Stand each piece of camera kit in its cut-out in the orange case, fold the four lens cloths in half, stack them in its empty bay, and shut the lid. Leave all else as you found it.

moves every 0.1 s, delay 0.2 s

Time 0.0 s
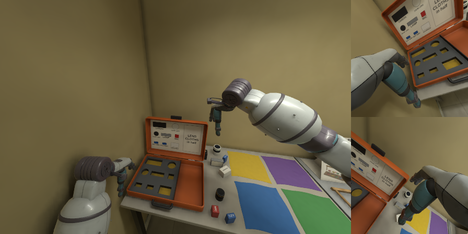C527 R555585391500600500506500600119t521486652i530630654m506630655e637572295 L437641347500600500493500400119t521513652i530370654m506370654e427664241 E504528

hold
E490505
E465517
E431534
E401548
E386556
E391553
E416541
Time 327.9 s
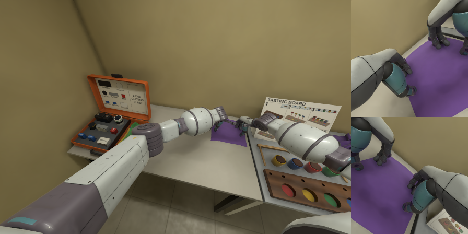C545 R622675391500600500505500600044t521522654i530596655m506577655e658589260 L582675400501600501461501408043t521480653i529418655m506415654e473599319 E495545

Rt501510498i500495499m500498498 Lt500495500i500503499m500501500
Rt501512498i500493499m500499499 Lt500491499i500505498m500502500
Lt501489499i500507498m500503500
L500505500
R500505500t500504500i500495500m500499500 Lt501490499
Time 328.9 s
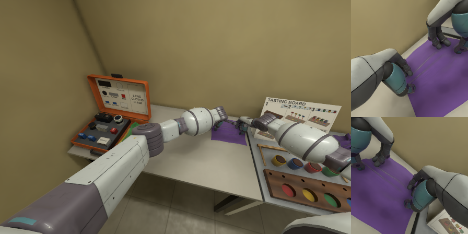C545 R622675391500600501505499600027t521533652i530589654m506571653e658589260 L582675399500600500461500408029t521473653i529426653m506419653e473599319 E495545

R501506500i500496500m500498500 Lt501492499i500503500m500502500
hold
Rt501506500m500498500 Lm500502500
R501507500i500496500m500498500 Li500502500m500502500
Rt500504500m500498500 Lt501491499
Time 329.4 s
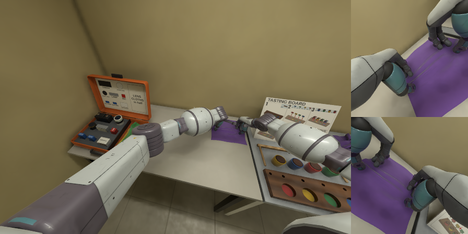C545 R622675391500600501505499600021t522536652i530586654m506569653e658589260 L582675399500600500461500408027t521472653i529428653m506421654e473599319 E495545

Rt500505499i500495499m500498500 Li500503499m500503499
Ri500494499m500497500 Li500503499
Rt500505499 Lt501493499
R501506500 Lm500501500
Rt500504499i500495499 Li500502500
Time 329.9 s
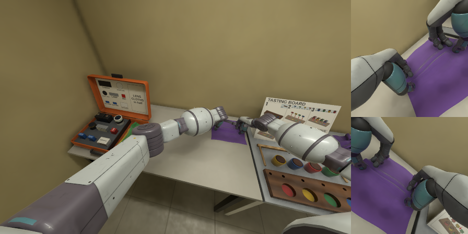C545 R622675391500600501505499600015t522539652i530585654m506565654e658589260 L582675399500600500461500408021t521468652i530430653m506423653e473599319 E495545

Ri500495499m500499499 Lm500501501
R501507499m500499500 Lt501493499
Lt501492499i500503499m500502500
L500505501
hold
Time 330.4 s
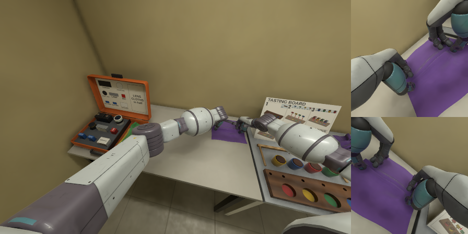C545 R622675391500600502505498600010t522543651i530583654m506564653e658590260 L582675399500600500461500408019t521467652i530431653m506425654e473599319 E495545

Lt500493499i500503500m500502500
Rm500499500 L500506502
hold
R501507498 Lt501493499i500503499m500502500
Rt500501500i500495499 Li500503499
hold
Li500503499
Rt500502500 Lt500493499m500502500
hold
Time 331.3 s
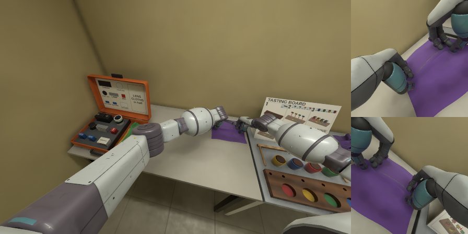C545 R622675391500600502505498600009t522543651i530583654m506563653e658590260 L582675399500600500461500408011t521463652i530435653m506428654e473599319 E495545

Rt500501500m500501500 L500505501t500494499i500501500m500501500
R501505499t500498501i500495500m499507501 L500503501t500496500i500495501m500497500
R501502499t500495502m499513501 L500500502t500499501i500489502m500494501
R500498498t499494502i500495501m500514501 L500496502t500500501i500487502m500493501
R500495498i499495500m500512501 L500493501i500491501
R500494499i499496500m500508500 L500493499m500498500
R500496500t500499500i500499500m500502500 L499496499
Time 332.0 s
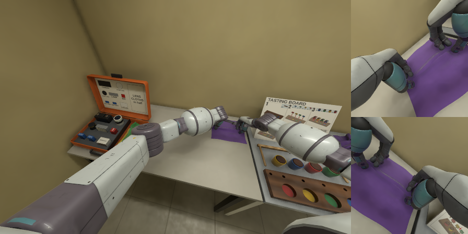C545 R622674390500600501505499600018t521539653i530580655m506576654e659588259 L582674399500600500461500408018t521462653i530424655m506423655e472598318 E495545

Rm500499500
R500501500
hold
Rm500499500
hold
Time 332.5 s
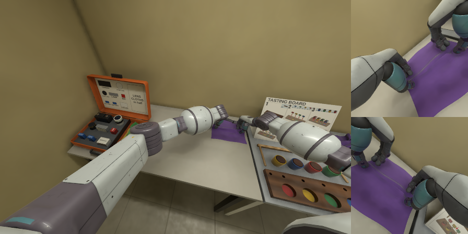C545 R622673390500600500505500600020t521538653i530578655m506579654e659588259 L582672399500600500461500408020t521462653i530422655m506422655e471598319 E495545

hold
R500502499 L500502499
R500503499 L500503499
hold
hold
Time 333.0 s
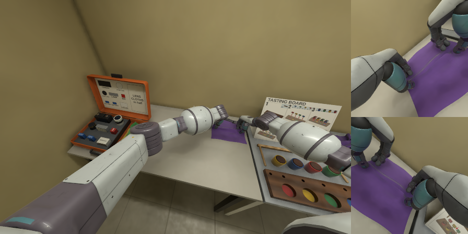C545 R622673390500600500505500600020t521538653i530578655m506578654e659588259 L582672399500600500461500408020t521462653i530422655m506422655e471598319 E495545

hold
R500500499t500499500i500502500m500501500 L500500499t500501500i500499500m500499500
R500499500t500495500i500505500m500505500 Lt500504500i500496500m500496500
R500498500499499500500t500492500i500509500m500508500 L500499499499499501500t500508500i500492500m500492500
R500498501t500489500i500511500m500511500 L500498499499498501500t500510500i500490500m500490500
R501498501499498500500 Lt500509500i500492500m500492500
R501500501 L500500498500498500500t500505500
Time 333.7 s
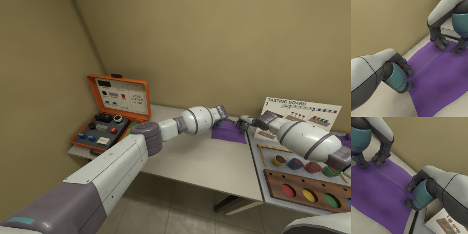C545 R622672390500600500504500600032t521532653i530584655m506584654e659587259 L582672399500600500462499408031t521467653i530416655m506416654e472598319 E495545

R501502501 L500502498
R500503500500499500500
L499503500
R500501500
hold
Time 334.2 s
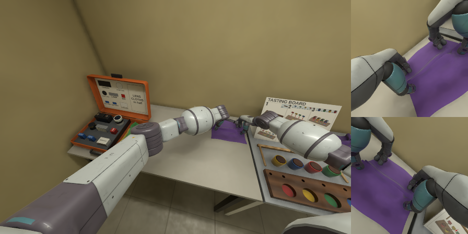C545 R622672390500600499502501600044t521526653i530590655m506590654e659587260 L582672398500600499464499407043t521474653i530410655m506410655e472598319 E495545

hold
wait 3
L501500500
R500500500
L500499501
hold
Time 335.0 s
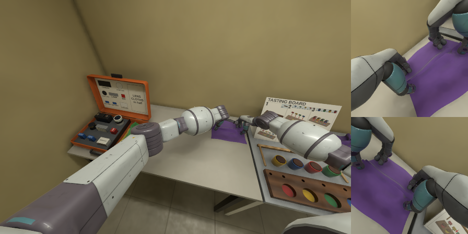C545 R622673391500600499502501600044t521526653i530590655m506590654e659587260 L582672398500600499464499407043t521474653i530410655m506410655e472598319 E495545

L500500500
hold
R500502500 L500502500
R500504500 L500505500
R499507500 L500508500
R500508500 L500509500
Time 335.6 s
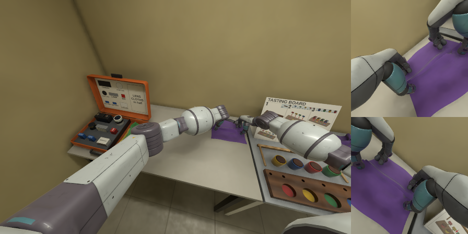C545 R622673391500600499502501600044t521526653i530590655m506590654e659588260 L582673399500600499464499407043t521474653i530410655m506410655e472598318 E495545

R500508500 L500508501
R501508500 L500508501
L500508500i500499500
Lm500499500
R501507501t501500500 L500507501t501501500
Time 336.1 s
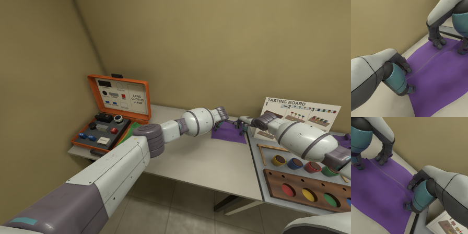C545 R622675392500600500502500600044t521526653i530591655m506590654e658590261 L582675400500600500464500407043t521474653i530410655m506410654e474599319 E495545

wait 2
R501507500
hold
Rt501502500i500498500m500498500 Lt501499500i500501500m500501500
Rt501505500i500495500m500495500 L500506501t501496500i500505500m500504500
R501506501 L500505501
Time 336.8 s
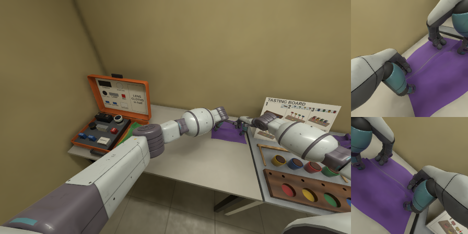C545 R622675391500600500502500600044t521526653i530591655m506590654e658589261 L582675399500600500464500407044t521474653i530410655m506410654e474599318 E495545

Ri500494500m500495500 Lm500504500
R501505500t501500500i500499500m500495500 L500504501t501495500i500506500m500504500
Rm500495500 Lt501499500i500507500m500504501
Rm500495500 Lm500504500
Rm500495500 Li500509499m500505500
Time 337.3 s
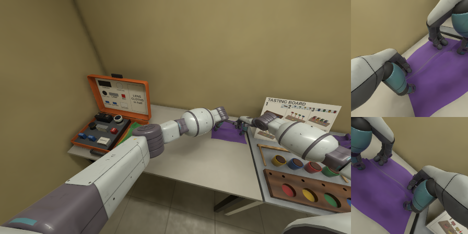C545 R622675391500600500502500600040t521526653i530590655m506582654e658589260 L582675399500600500464500407038t521472653i530411655m506415654e473599318 E495545

Rm500495500 Li500509499m500506500
Rm500495500 Li500509499m500505500
Rm500495500 L500505500i500508499m500505500
R501506500m500494500 L500506500i500507500m500506500
Rm500494500 Li500506500m500501500
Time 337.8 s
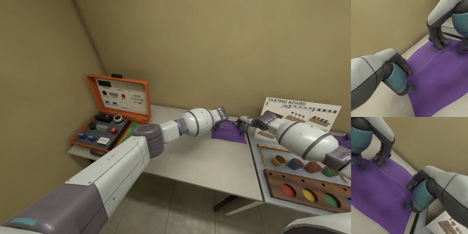C545 R622675391500600500501500600037t521525653i530589655m506575655e658589260 L582675399500600500464500407032t521473653i530421655m506421655e473599318 E495545

Rm500494500 Li500506500
R501506499m500494500 L499505499i500508499
Rt501507499i500496499m500497498 L499506499i500509499
Rt501517497i500489498m500494497 Li500510499
R501507498t502526494i500483496m501491496 Li500511499
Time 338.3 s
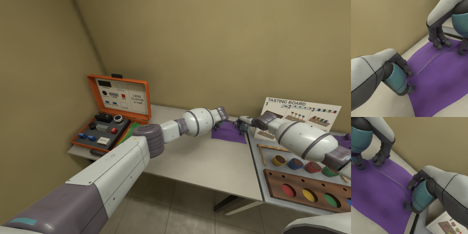C545 R622675392500600500501500600033t521526653i530588655m506570655e658589260 L582675399500600500464501407029t521473653i530425656m506422655e473599318 E495545

R501506499t502528493i500482496m501492497 L500506498i500512498
Rt502518495i500484496m501493498 Li500514497
Rt501510497i499488497m500494498 L500506498t501487498i499515495m500504498
R501505499t501510497i499490497m500493498 L500505498t501477495i499519492m500508497
Rt501511496i499490497m500492497 Lt502470492i499521490m500511496
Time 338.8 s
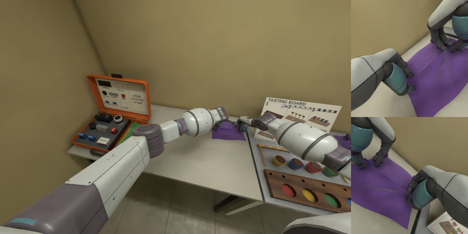C545 R622675391500600500502500600000t523549649i530573652m506563653e658590260 L582675399501600500464500407018t521469653i530437655m506424654e473599318 E495545

Rt501512496i500490497m500491497 Li499513494
R502506499t501513496i500489497m501490497 L500503501m500505499
R502507498t501514496i500489497 L500504501t502479494i496513495m500503500
Rt501515495i500489496m501491496 Lt504478493i501516493m500503500
Rt501516495i500488496 L499505501t505477492m500504499
